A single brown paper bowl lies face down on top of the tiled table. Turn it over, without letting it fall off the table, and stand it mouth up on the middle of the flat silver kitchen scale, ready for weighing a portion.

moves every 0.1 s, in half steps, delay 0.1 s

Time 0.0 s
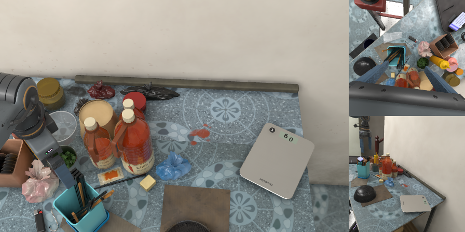C557 R424707350500600499435500576128e402623248

hold
R497498503500504500500
R495496511500508500500
R490496524498516499500
R488498538498528499500
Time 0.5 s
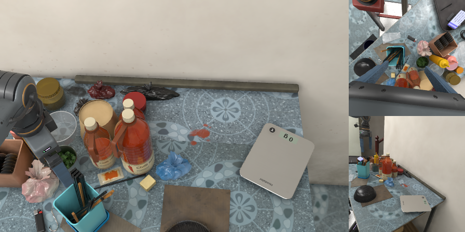C557 R423706352500600499439501579128e402623249

R490504553498536499500
R494506561496542499500
R498514568497546497500
R503518570499548497500
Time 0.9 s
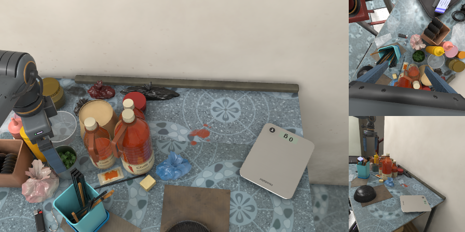C557 R421707364501600496464504593128e404624261

R508520569501548498500
R508522569501548496500
R508524569501546496500
R508524569501546496500
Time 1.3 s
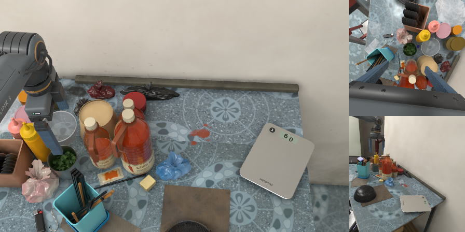C557 R422711379502600495500505600128e406627277

R510524568501546496500
R508524569501546498500
R510526568501546498500
R513526567501548496500
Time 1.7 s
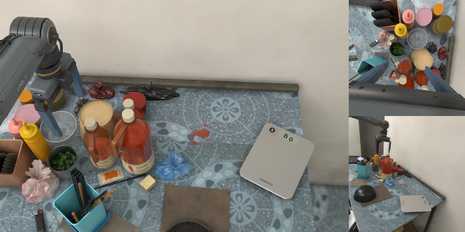C557 R424717394502600494534505594128e408633293

R518530564502548494500
R525534560502544494500
R533534550502540494500
R536532538500534494500
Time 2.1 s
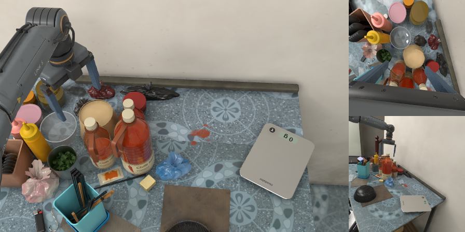C557 R429724408504600493565503576128e411642307

R532524525500524494500
R525518514502514494500
R515508505
hold
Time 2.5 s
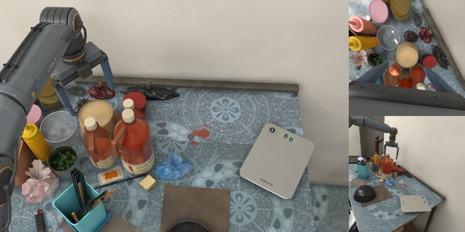C557 R435728412507599492576500565128e413647314

R503500499500500500500
hold
R500500500
R498506499
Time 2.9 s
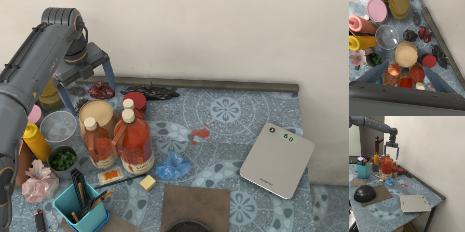C557 R436729412507599492576500565128e414647314

R498514499
R496530501
R494548500
R494562500
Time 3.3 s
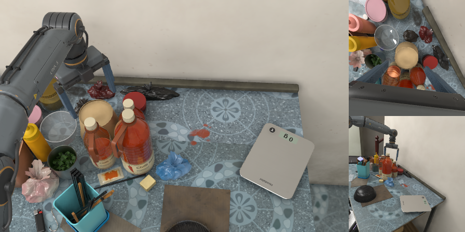C557 R435733412507599492576500565128e413648315

R496570501
R496570501
R498560499
R500548500
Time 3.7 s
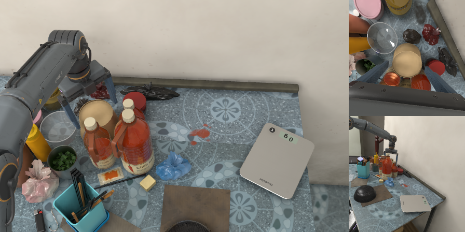C557 R434748412507599492576500565128e413650317

R500538500
R500526500
R500516500
R500508500
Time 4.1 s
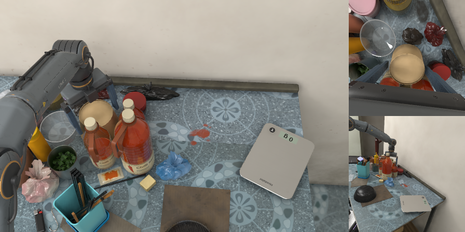C557 R434756412507599492576500565128e414652319

hold
R500500500500500500497
hold
hold
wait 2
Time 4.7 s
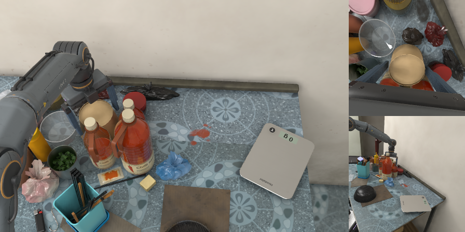C557 R434756412507599492576500565128e414652319

R501498498500500500497
hold
R500500500500500500497
hold
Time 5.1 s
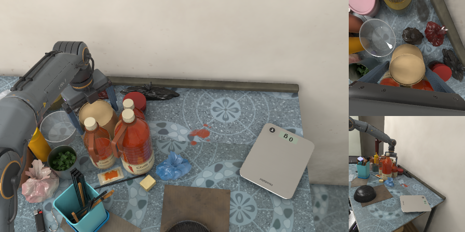C557 R434756412507599492576500565119e414652319

R500500500500500500497
hold
R500500500500500500497
hold
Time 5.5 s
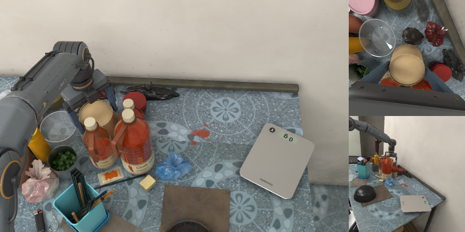C557 R434756412507599492576500565116e414652319

hold
R500500500500500500497
hold
hold
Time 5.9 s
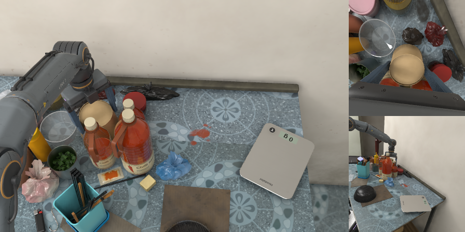C557 R434756412507599492576500565114e414652319

R500498500500500500497
hold
hold
R500500500500500500497
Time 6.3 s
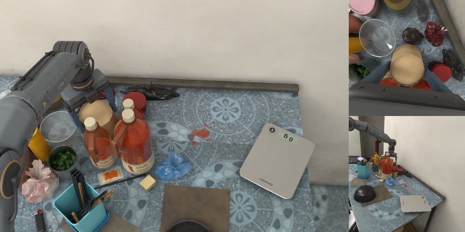C557 R434756412507599492576500565111e414652319

R500494500
R500488500
R499474502500500500497
R499462504
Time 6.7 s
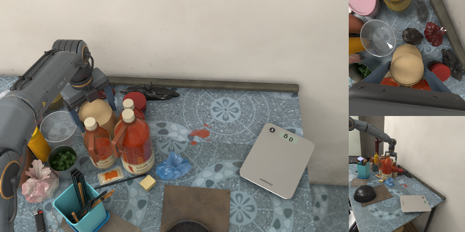C557 R434754412507599492576500565109e414652319

R498446508
R495438509500500500497
R496436507
R498440508
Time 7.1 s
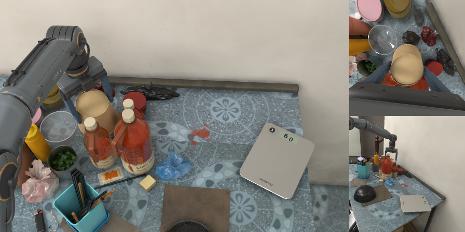C557 R433743414507599492576500565107e413650318

R498454506500500500497
R497472503
R500486500
hold
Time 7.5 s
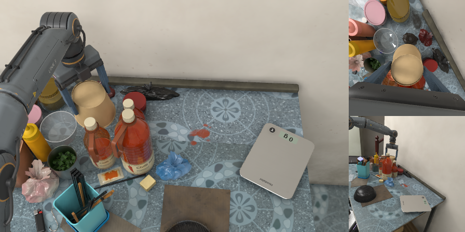C557 R433734415507599492576500565105e413650317

R500500500500500500497
hold
hold
R498494508503500503500
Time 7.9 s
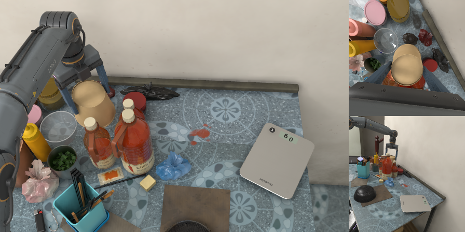C557 R433734415507599492576500565103e413650317

R495488517508502509497
R497476529516506515500
R505462539525508522500
R522446543532510525500
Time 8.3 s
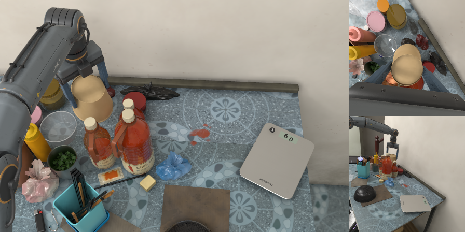C557 R432730420498600501578501563102e414649316

R543438543534512527497
R569436534534512525500
R589438523535512523500
R600442510532512518500
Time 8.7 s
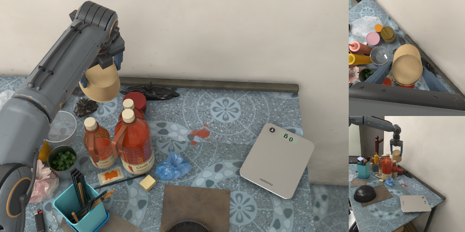C557 R443717428481595526583501556100e422646311

R606454501529512515500
R609468492523512513497
R614482485519512512500
R613496478518512510500
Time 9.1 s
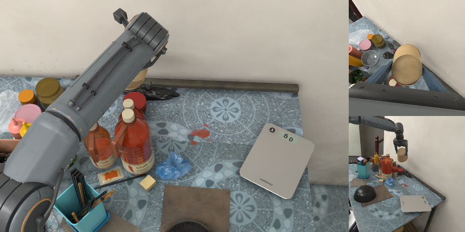C557 R467708428474585546587501549099e432644304

R614504470515510507500
R611512465513510506500
R610518463511510505500
R611520459511510505497
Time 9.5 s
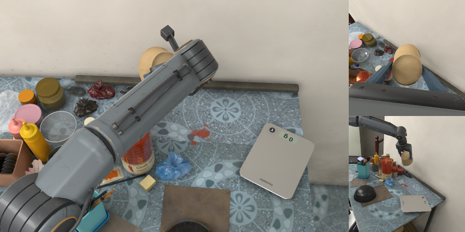C557 R491710421473578557591502542098e443646300

R609522458511510505500
R608522456511510504500
R608524456511510504500
R608524456511510504500
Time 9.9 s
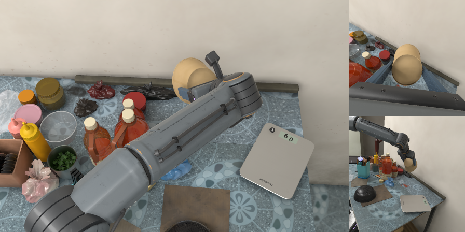C557 R515714412474571565593502535098e454651296

R608526456511510504500
R605526453514510502500
R605528451514512502500
R603530450514512502500
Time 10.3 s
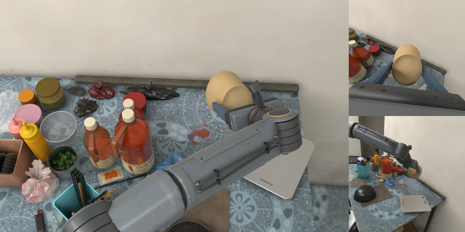C557 R538720402477564573596501529097e466658292

R600534453514512502500
R592540453512510502500
R580546458510508501500
R559546466508508500500
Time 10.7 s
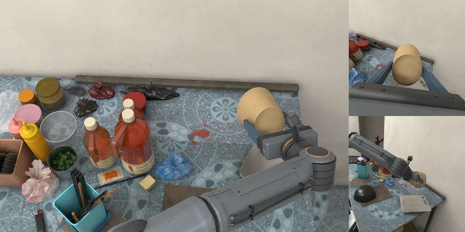C557 R559728391482556581598501521097e478667287

R539544476506506500500
R519532487
R509522492
R501508498
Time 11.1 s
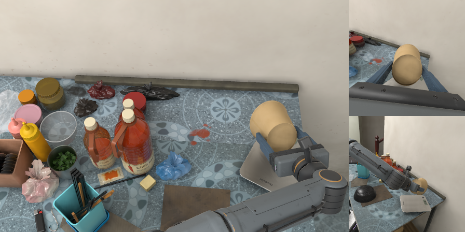C557 R567736387484553583598500518097e484674285

R500504500
hold
hold
R505512504
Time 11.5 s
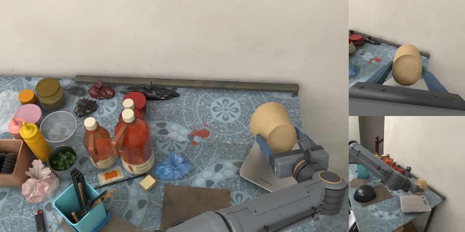C557 R567737387485553583598500518097e484674285

R511526505
R513538493
R511540478496500499500
R510536461488502498500
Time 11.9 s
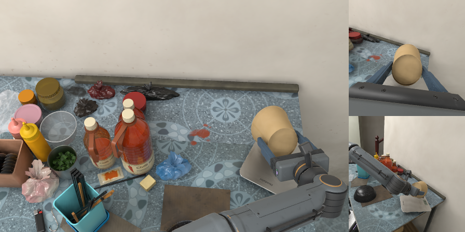C557 R569743386484554583598500518097e486678285

R509528450480502496500
R511530445476500495500
R510534449476500497500
R507532456480500498500
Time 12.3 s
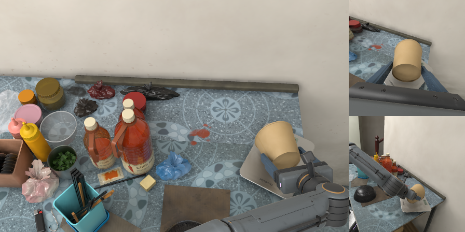C557 R571749375487565575598500518097e487676283

R506520468
R503504490506500500500
R498490512520500502500
R495484530530500505500
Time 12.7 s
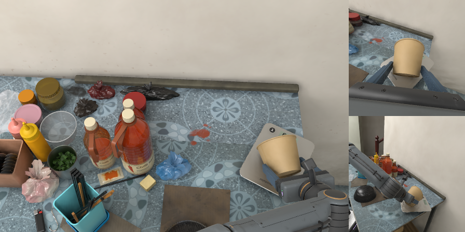C557 R572752371487566574598500518097e487676281

R493486537536500507497
R492492546539500508500
R491494550539500508500
R490498551537500507500
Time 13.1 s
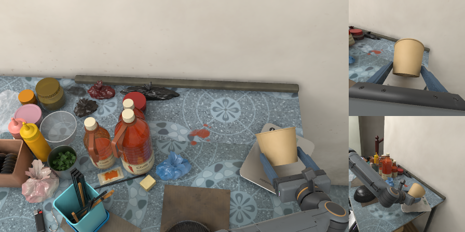C557 R570750380484544588598500518097e489680281

R491500550538500505500
R495510536530500505500
R496518520520500504500
R499520497
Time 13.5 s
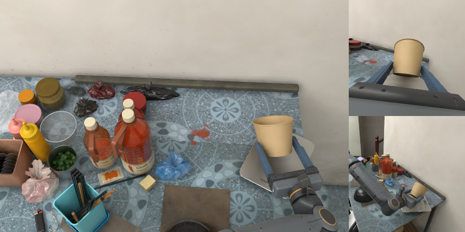C557 R569751389482522596598500518096e493689284

R502522480
R505528470496500501500
R506534468490500499500
R506534468484500497500
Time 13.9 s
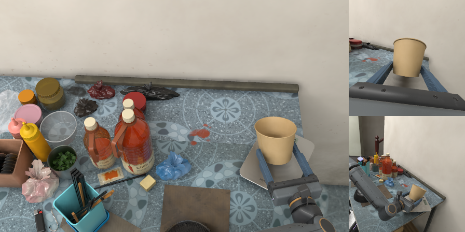C557 R570755384482520596598500518096e495692283

R505534470480500496500
R503528476482500497500
R501518482484500497500
R501510490
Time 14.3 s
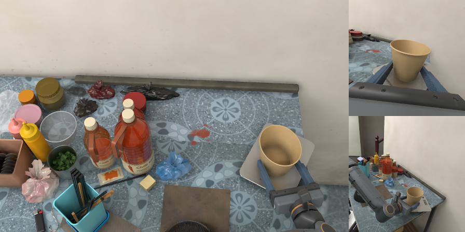C557 R570762379483531593598500518096e495691280

R501502496
R501502498498500499497
hold
hold
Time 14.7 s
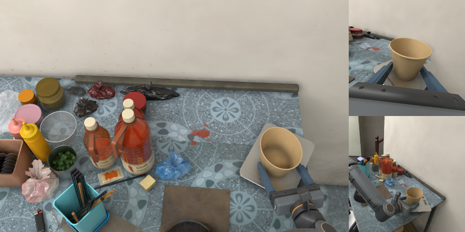C557 R571762378483534592598500518095e494689280

hold
hold
hold
R500500500500500500534
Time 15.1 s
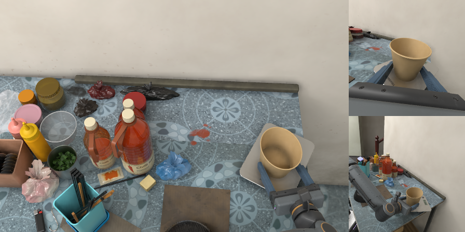C557 R570762378483535592598500518094e494689280

hold
hold
hold
hold
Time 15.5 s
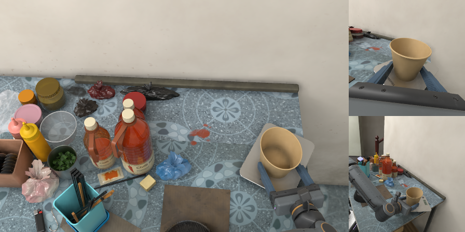C557 R570762378483534592598500518094e494689280

hold
hold
hold
hold
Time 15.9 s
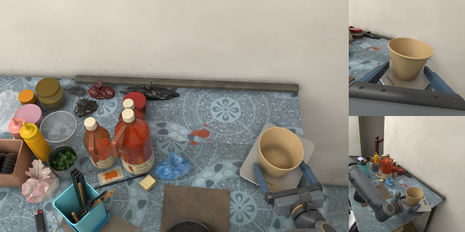C557 R570763377483534592598500518128e494689280

hold
R501498498
R502496492
R504492480
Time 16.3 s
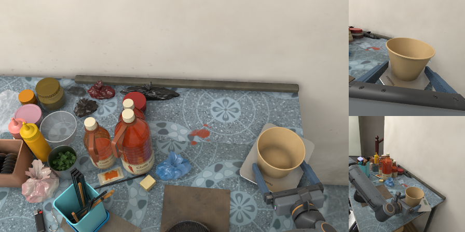C557 R571762377483535592598500518128e494689280

R506488466
R508480454
R508470446
R509456444
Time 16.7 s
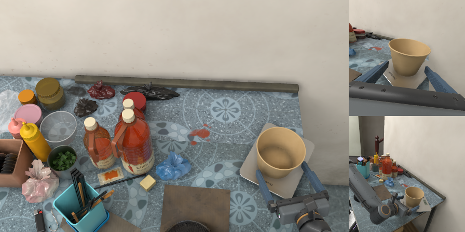C557 R572759369483534592598500518128e494687276

R511444445
R510438449
R507438456
R506448466
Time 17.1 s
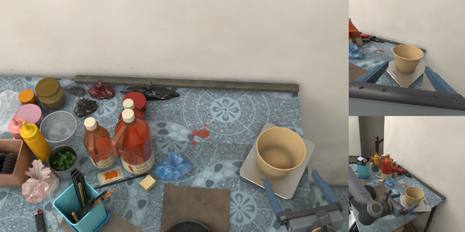C557 R574747358484535592598500518128e493680270

R503466476
R502482486
hold
hold
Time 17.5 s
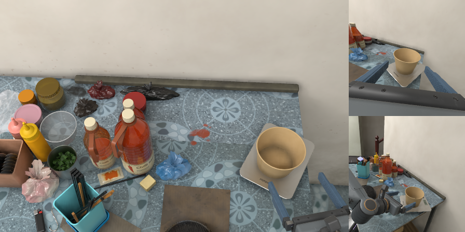C557 R575740353483535592598500518128e491676266

R499500502
hold
hold
hold
